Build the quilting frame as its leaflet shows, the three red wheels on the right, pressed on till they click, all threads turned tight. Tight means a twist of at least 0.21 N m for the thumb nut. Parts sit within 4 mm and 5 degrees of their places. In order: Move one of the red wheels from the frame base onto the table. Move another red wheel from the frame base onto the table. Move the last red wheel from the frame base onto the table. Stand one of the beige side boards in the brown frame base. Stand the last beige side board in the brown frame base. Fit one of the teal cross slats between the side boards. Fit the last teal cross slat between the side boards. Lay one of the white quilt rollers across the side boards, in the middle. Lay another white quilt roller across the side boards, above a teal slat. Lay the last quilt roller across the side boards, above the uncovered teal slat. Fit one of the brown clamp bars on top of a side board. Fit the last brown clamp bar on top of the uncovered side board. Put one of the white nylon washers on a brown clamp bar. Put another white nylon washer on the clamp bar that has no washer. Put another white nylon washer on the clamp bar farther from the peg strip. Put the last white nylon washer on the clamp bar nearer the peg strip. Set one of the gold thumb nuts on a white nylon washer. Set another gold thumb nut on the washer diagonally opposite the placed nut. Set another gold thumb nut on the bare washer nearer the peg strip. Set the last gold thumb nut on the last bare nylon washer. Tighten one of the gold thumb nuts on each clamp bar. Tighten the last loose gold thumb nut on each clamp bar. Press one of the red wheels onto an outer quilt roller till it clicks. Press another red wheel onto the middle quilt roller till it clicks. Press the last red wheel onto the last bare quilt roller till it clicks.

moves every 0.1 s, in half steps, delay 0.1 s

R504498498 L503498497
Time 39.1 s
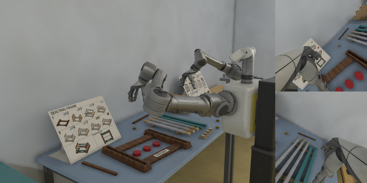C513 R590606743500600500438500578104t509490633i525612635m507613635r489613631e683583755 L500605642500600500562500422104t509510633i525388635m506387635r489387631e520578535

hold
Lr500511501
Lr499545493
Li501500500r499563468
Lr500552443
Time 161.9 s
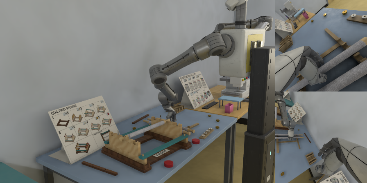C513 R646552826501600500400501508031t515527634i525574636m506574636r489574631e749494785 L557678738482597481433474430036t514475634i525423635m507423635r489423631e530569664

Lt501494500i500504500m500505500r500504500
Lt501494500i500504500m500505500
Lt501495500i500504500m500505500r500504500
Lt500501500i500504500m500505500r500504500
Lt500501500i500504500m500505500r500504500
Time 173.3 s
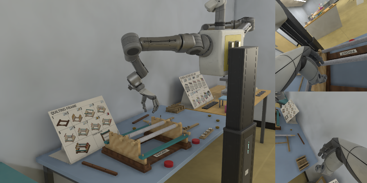C513 R620552847501600500400501508031t515527634i525574636m506574636r489574631e723494806 L515629670500600499405500532037t514476634i525423636m506423635r488423631e491519620

hold
L513494510500494500500
L522492528500486500500
L534490551500478500500
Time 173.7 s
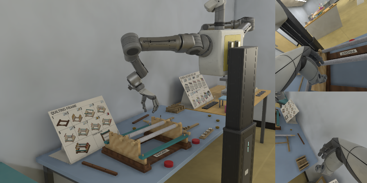C513 R620552847501600500400501508031t515527634i525574636m506574636r489574631e723494806 L516628671500600499405500531037t514476634i525423636m506423635r488423631e491519620

L545490568500470500500
L553492580502464499500
L556494583502462499500e488514544
L556498583503462501500
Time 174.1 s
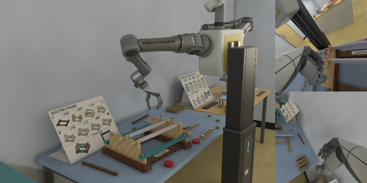C513 R620552847501600500400501508031t515527634i525574636m506574636r489574631e723494806 L524627684500600499401500511037t514476634i525423636m506423635r488423631e489522625

L554502584503462501500
L552512584502462499500
L549522586502462499500
L547534582502462499500e497548560
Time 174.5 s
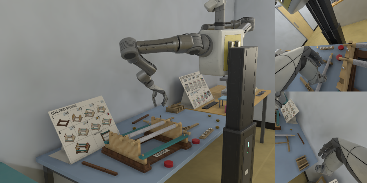C513 R620552847501600500400501508031t515527634i525574636m506574636r489574631e723494806 L535628702500600498401499484037t514476634i525423636m506423635r488423631e487526636

L542546576504462500500
L537560567504462500500
R500498496 L532574556504462500500
L524586542504462500500
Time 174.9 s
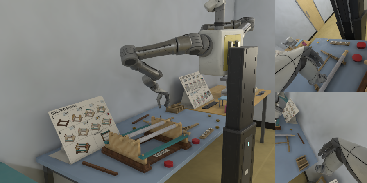C513 R620552847501600500400501508031t515527634i525574636m506574636r489574631e723494806 L544637719500600498409499458037t514476634i525423636m506423635r488423631e487538647

L517594530503462501500
L510594518503462503500
L503590507503466503500
L500574500505478502500
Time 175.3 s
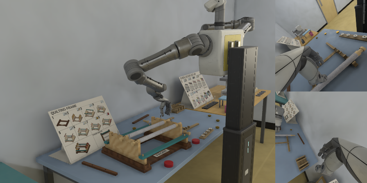C513 R620552847501600500400501508031t515527634i525574636m506574636r489574631e723494806 L548656727500600498424499435037t514476634i525423636m506423635r488423631e494561646

L501554497505488502500
L501528497503496501500
L498510496
hold
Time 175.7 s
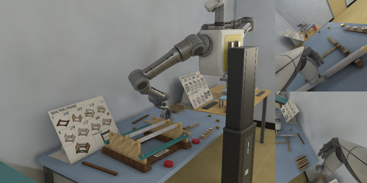C513 R620552847501600500400501508031t515527634i525574636m506574636r489574631e723494806 L548668727500600499431500428037t514476634i525423636m506423635r488423631e500573642

hold
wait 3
L499500498
hold
hold
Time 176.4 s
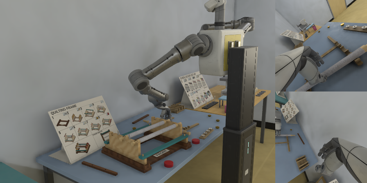C513 R620552847501600500400501508031t515527634i525574636m506574636r489574631e723494806 L548668727500600500431500428037t514476634i525423636m506423635r488423631e500573641

L499498498
hold
L499504498
L501514497
L501526497
L501536497
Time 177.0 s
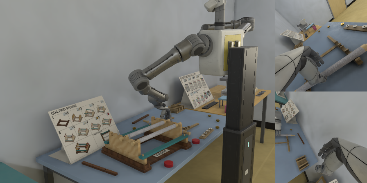C513 R620552847501600500400501508031t515527634i525574636m506574636r489574631e723494806 L547669727500600500431500428037t514476634i525423636m506423635r488423631e500573642

L501538497
L501532497
L501520497
hold
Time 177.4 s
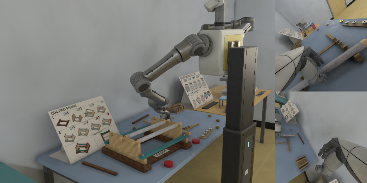C513 R620552847501600500400501508031t515527634i525574636m506574636r489574631e723494806 L548677727500600500431500428037t514476634i525423636m506423635r488423631e502577644

hold
hold
Lt501495500i500504500m500503500r500504500
Lt501494500i500506500m500505500r500505500
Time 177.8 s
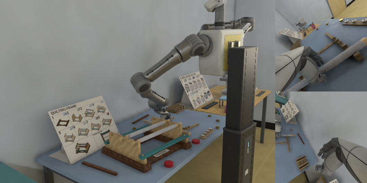C513 R620552847501600500400501508031t515527634i525574636m506574636r489574631e723494806 L548678727500600500431500428037t514476634i525423636m506423635r488423631e503577644

Lt501494500i500506500m500505500r500505500
Lt501495500i500506500m500505500r500505500
Lt500501500i500506500m500505500r500505500
Lt500501500i500506500m500505500r500505500
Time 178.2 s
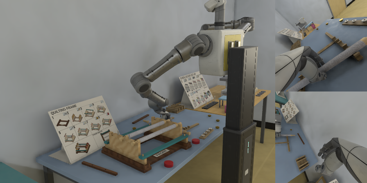C513 R620552847501600500400501508031t515527634i525574636m506574636r489574631e723494806 L547678727500600500431500428025t515470635i525430636m506429635r488429631e503577644

Li500502500m500505500r500505500
Lm500505500r500505500
Lt500497499i499502499m500500499r500506500
Lt501490498i499506498m500501499r500501499
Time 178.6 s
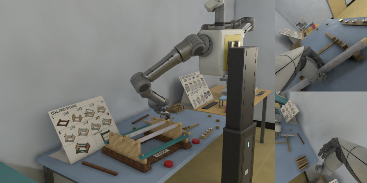C513 R620552847501600500400501508031t515527634i525574636m506574636r489574631e723494806 L548678727500600500431500428022t515472635i525434636m506435636r488435632e503577644

L499500498t502483496i499509498m500502499r500503499
Lt502479494i499510497m500505498
L501490497t502481495
L501474497t502481495i498510496
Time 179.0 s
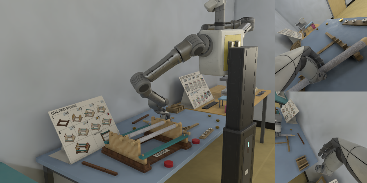C513 R620552847501600500400501508031t515527634i525574636m506574636r489574631e723494806 L547678727500600500431500428019t515470634i525435636m507435635r488435632e503577644

L498448501500502500500t502482495r501504498
L498424505500506500500t502481495
L494408511500514500500t502481495
L489402515500526500500t502481495r500503499
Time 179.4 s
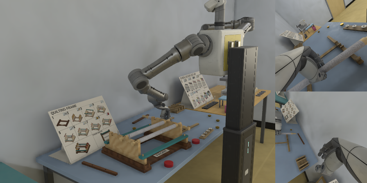C513 R620552847501600500400501508031t515527634i525574636m506574636r489574631e723494806 L547666728500600500429500430019t515470634i525435635m507435635r489436631e500572643

L484400518500534500500t501481495r500502499
L478400514499536498500t501481495
L468400507499538498500t501482495e467376557
L460404493497538499500t501482495
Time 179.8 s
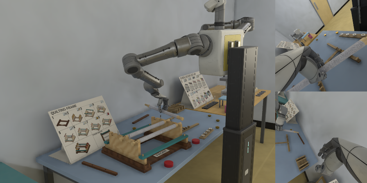C513 R620552847501600500400501508031t515527634i525574636m506574636r489574631e723494806 L543648732499600501416500445019t515470634i525435635m507435635r489435631e490549654

L457410475497538499500t501482495
L452418457497538499500t501482495
L446432442497538499500t501482495
L441446431497538499500t501482495
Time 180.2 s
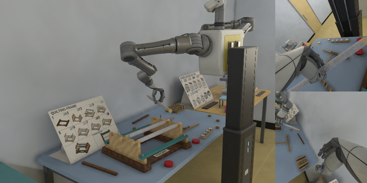C513 R620552847501600500400501508031t515527634i525574636m506574636r489574631e723494806 L533628726499600501404500473019t515470634i525435635m507435635r489435631e486531653

L443460424497538499500t501482495e499464455
L444470417497538499500t501482495i499510497e501468454
L447478414497536499500t501482495e503476455
L447482409497536499500t501482495e504480457
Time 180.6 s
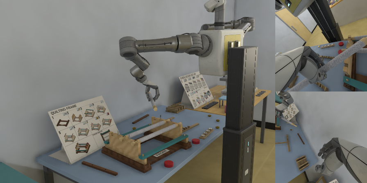C513 R620552847501600500400501508031t515527634i525574636m506574636r489574631e723494806 L523621713500600501400500496019t515470634i525435635m507435635r489435631e486523642

L447488409498538501500t501482495e507482458
L448494407498538501500t501482495e507486460
L450500406498538501500t501482495e508490462
L450504406498538501500t501482495e509490464
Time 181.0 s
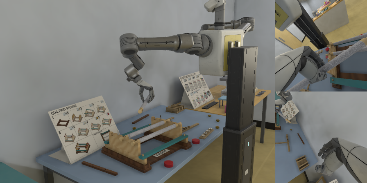C513 R620552847501600500400501508031t515527634i525574636m506574636r489574631e723494806 L512619694500600501403500522019t515470634i525435636m507435635r489435631e488519632

L451510408498538501500t501482495e508492468
L451518408498536501500t501482495e508496473
L454528411498536501500t501482495
L458540415498538501500t501482495
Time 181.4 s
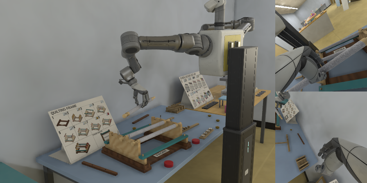C513 R620552847501600500400501508031t515527634i525574636m506574636r489574631e723495806 L500622673500600501413500550019t515470634i525435636m507435635r489435631e490517623

L463554427498536501500t501482495
L473568444498530501500t501482495
L484570466499520503500t501482495
L494558485499510503500t501482495
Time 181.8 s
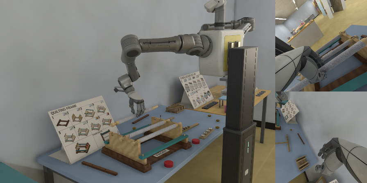C513 R620552847501600500400501508031t515527634i525574636m506574636r489574631e723495806 L494634660501600500427501569019t515470634i525435636m507435635r489435631e491521620

L500538496t501482495
Lt501482495
L501502497t501482495
Lt501482495
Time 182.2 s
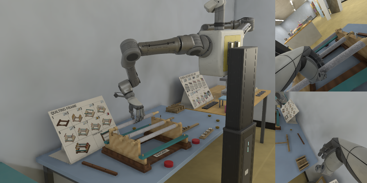C513 R620552847501600500400501508031t515527634i525574636m506574636r489574631e723495806 L493641659500600500429501570019t515470634i525435636m507435635r489435631e490527623

Lt501482495
L503504497t501482495
L505516496499502503500t501482495
L505520496497504503500t501482495
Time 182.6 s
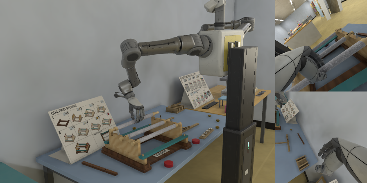C513 R620552847501600500400501508031t515527634i525574636m506574636r489574631e723495806 L493641659500600500429500570019t515470634i525435636m507435635r489435631e490527623

L504512498t501482495
L504508498t501482495
L501508497t501482495
L500510496t501482495
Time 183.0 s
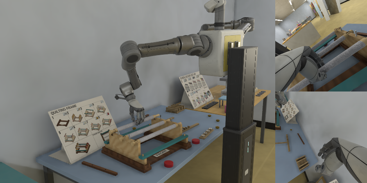C513 R620552847501600500400501508031t515527634i525574636m506574636r489574631e723495806 L494644658499600498430500572019t515470634i525435636m507435635r489435631e490530624

L498512496t501482495
L499514498t501482495
L500514500t501482495
L502510499t501482495e497504514
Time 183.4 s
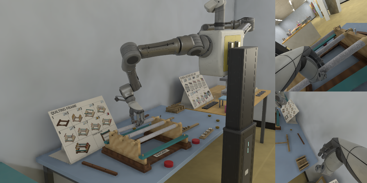C513 R620552847501600500400501508031t515527634i525574636m506574636r489574631e723495806 L493647658499600498430500572019t515470634i525435636m507435635r489435631e490532625

Lt501482495e499500507
Lt501482495
Lt501482495
Lt501482495
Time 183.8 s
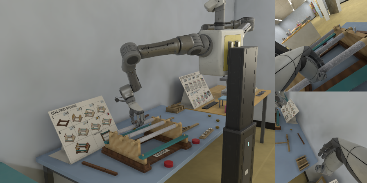C513 R620552847501600500400501508031t515527634i525574636m506574636r489574631e723494806 L493649658499600499430500572019t515470634i525435636m507435635r489435631e490532626

Lt501482495
L501500497t501486496i499508497m500503499r500501500
Lt500495499i500503499m500501500
Lt500501500i500499500m500499500r500499500
hold
Li500499500m500499500r500499500
Lt500501500i500499500m500499500r500499500
Lt500503500i500497500m500497500r500497500
Lt499505500i500492500m500493500r500492500
Lt500503499m500493500r500492500
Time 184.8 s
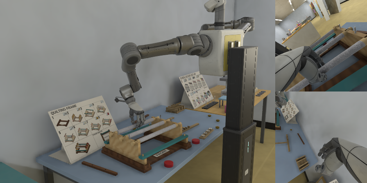C513 R620552847501600500400501508031t515527634i525574636m506574636r489574631e723494806 L493649658499600498430500572026t514474635i525432636m507432635r489432631e490532626

Lt500500499
Lt500497500
L502498499r500499500
hold
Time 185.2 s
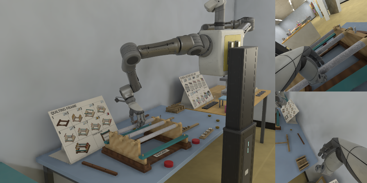C513 R620552847501600500400501508031t515527634i525574636m506574636r489574631e723494806 L493649658499600498430500572033t514475634i525425636m507426635r489425631e490532626

hold
hold
L502480499
L502460499500498500500
L503442503500490500500
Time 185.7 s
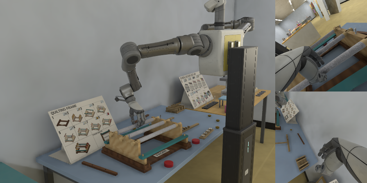C513 R620552847501600500400501508031t515527634i525574636m506574636r489574631e723494806 L493646658499600498430500571032t515473634i525425636m507426635r489425631e490531625

L508434510500482500500
L517436519500472500500
L522444532502466499500
L527456545501462497500e499478507
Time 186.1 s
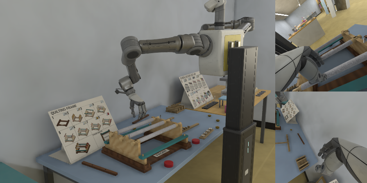C513 R620552847501600500400501508031t515527634i525574636m506574636r489574631e723494806 L496634661498600498420499560032t515473634i525425636m507426635r489425631e491523621

L533464553499462498500
L535474557499460498500
L533480560502460499500
L533484560502462499500
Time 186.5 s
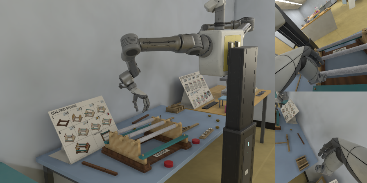C513 R620552847501600500400501508031t515527634i525574636m506574636r489574631e723495806 L501627671499600498408500539032t515473634i525425636m507426635r489425631e491520622

L534486562502462499500
L534490562501462497500
L531494563501462497500e493506525
L529496566502462499500e494502526
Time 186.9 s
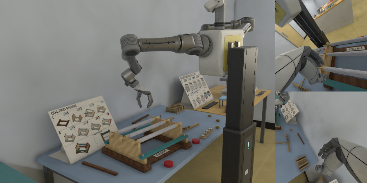C513 R620552847501600500400501508031t515527634i525574636m506574636r489574631e723495806 L508624685500600498400500509032t515473634i525425636m507426635r489425631e490520624

L529496566502460499500
L529498566502460499500
L529498564502462499500
L529500564503462501500
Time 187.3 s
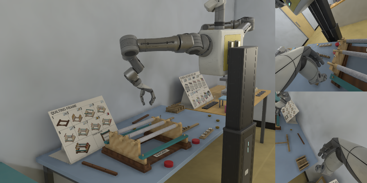C513 R620552847501600500400501508031t515527634i525574636m506574636r489574631e723494806 L514624700500600498402500481032t515473634i525425636m507426635r489425631e488521629

L528502566503460501500e492506527
L524502568502460499500e492504534
L523502566502462499500
L521504567503462501500
